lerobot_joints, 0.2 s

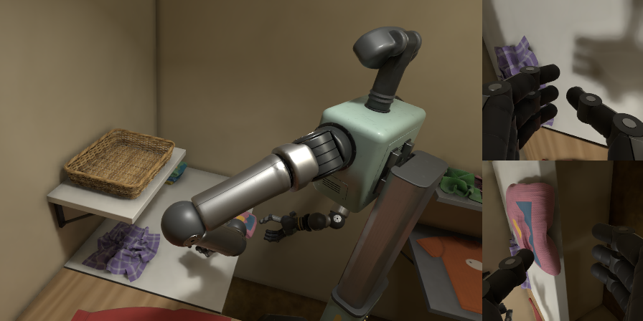R joints 20 33 -114 89 58 -20 -139, 343 -41 818, 74 46 -49, -41 -27 -87, 58, tips 0 -38 145, 23 37 147, 0 37 146, -23 36 147. L joints 45 68 -122 122 43 -55 74, 382 321 916, 64 10 -77, -76 -11 -64, 7, tips 0 13 145, 23 -12 147, 0 -12 147, -23 -12 147. Torso joints 927. Base. Camera -250 872 1833, 56 -64 -53, -69 -71 13
{"right_j1.pos": 19.9, "right_j2.pos": 32.5, "right_j3.pos": -113.9, "right_j4.pos": 88.8, "right_j5.pos": 58.2, "right_j6.pos": -20.2, "right_j7.pos": -138.9, "right_grip.pos": 46, "right_thumb_x.pos": 0.0, "right_thumb_y.pos": -38.4, "right_thumb_z.pos": 145.2, "right_index_x.pos": 23.0, "right_index_y.pos": 36.7, "right_index_z.pos": 146.8, "right_middle_x.pos": 0.0, "right_middle_y.pos": 37.1, "right_middle_z.pos": 146.5, "right_ring_x.pos": -23.0, "right_ring_y.pos": 36.4, "right_ring_z.pos": 146.9, "left_j1.pos": 44.7, "left_j2.pos": 67.9, "left_j3.pos": -121.7, "left_j4.pos": 122.5, "left_j5.pos": 42.9, "left_j6.pos": -55.1, "left_j7.pos": 74.1, "left_grip.pos": 6, "left_thumb_x.pos": 0.0, "left_thumb_y.pos": 13.1, "left_thumb_z.pos": 144.7, "left_index_x.pos": 23.0, "left_index_y.pos": -12.1, "left_index_z.pos": 146.7, "left_middle_x.pos": 0.0, "left_middle_y.pos": -11.7, "left_middle_z.pos": 146.8, "left_ring_x.pos": -23.0, "left_ring_y.pos": -11.7, "left_ring_z.pos": 146.9, "t1.pos": 927.2, "forward.pos": 0.0, "left.pos": 0.0, "turn_left.pos": 0.0}

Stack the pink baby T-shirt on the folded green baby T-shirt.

{"right_j1.pos": 20.0, "right_j2.pos": 32.0, "right_j3.pos": -113.6, "right_j4.pos": 87.6, "right_j5.pos": 57.8, "right_j6.pos": -19.5, "right_j7.pos": -137.9, "right_grip.pos": 47, "right_thumb_x.pos": 0.0, "right_thumb_y.pos": -40.4, "right_thumb_z.pos": 145.2, "right_index_x.pos": 23.0, "right_index_y.pos": 38.7, "right_index_z.pos": 146.8, "right_middle_x.pos": 0.0, "right_middle_y.pos": 38.1, "right_middle_z.pos": 146.5, "right_ring_x.pos": -23.0, "right_ring_y.pos": 38.4, "right_ring_z.pos": 147.0, "left_j1.pos": 44.7, "left_j2.pos": 67.9, "left_j3.pos": -121.7, "left_j4.pos": 122.5, "left_j5.pos": 42.9, "left_j6.pos": -55.1, "left_j7.pos": 74.1, "left_grip.pos": 6, "left_thumb_x.pos": 0.0, "left_thumb_y.pos": 13.7, "left_thumb_z.pos": 145.2, "left_index_x.pos": 23.0, "left_index_y.pos": -11.7, "left_index_z.pos": 147.0, "left_middle_x.pos": 0.0, "left_middle_y.pos": -11.8, "left_middle_z.pos": 146.9, "left_ring_x.pos": -23.0, "left_ring_y.pos": -11.7, "left_ring_z.pos": 147.0, "t1.pos": 927.2, "forward.pos": 0.0, "left.pos": 0.0, "turn_left.pos": 0.0}
